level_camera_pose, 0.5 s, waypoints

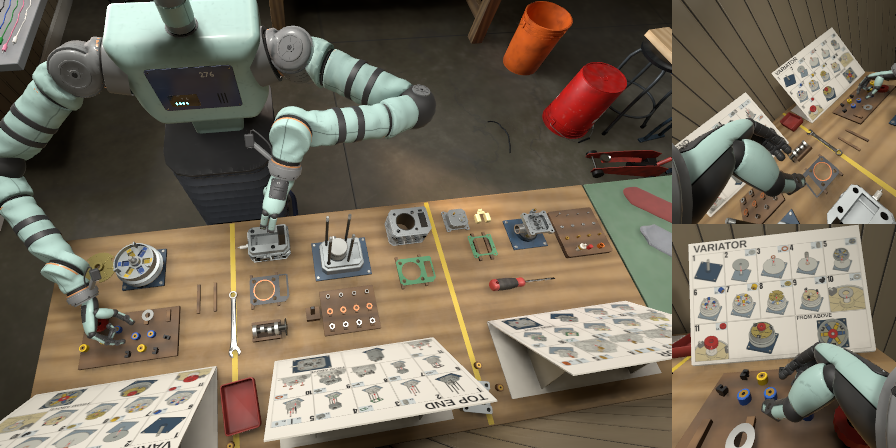R -482 921 148, 75 64 -16, -21 0 -98, 20, tips 13 16 105, 13 62 105, 5 36 62. L -119 686 355, -26 97 1, 3 0 100, 30, tips 13 -18 105, 18 -61 105, 4 -60 105. Base. Camera 965, 4 89 44, 100 -5 0
R379730287575564484479500402020t500500500i500500500m500500500 L470671339474597501503500600030t500500500i500500500m500500500 B500500500

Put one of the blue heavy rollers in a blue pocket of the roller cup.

R383735285575564484479500402004t500514498i501487498m500500498 Lm500499500 B500501500
